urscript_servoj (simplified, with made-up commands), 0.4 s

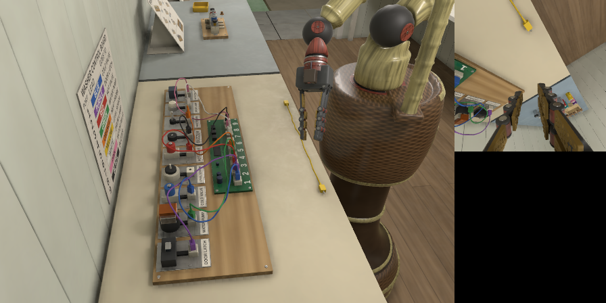R joints -38 -64 96 96 58 39 -73, 266 372 212, -1 67 -75, -92 28 26, 27. Torso joints 290. Base. Camera 358 1230 807, 12 -78 -62, -99 -15 -1
servoj([-0.6624, -1.1235, 1.6828, 1.6833, 1.0116, 0.6773, -1.2696])
rq_move(203)
set_torso([0.290])
set_base([0.000, 0.000, 0.0000])

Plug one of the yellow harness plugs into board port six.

servoj([-0.7253, -0.9630, 1.6898, 1.7347, 1.0781, 0.6086, -1.8429])
set_base([0.000, 0.000, 0.0001])
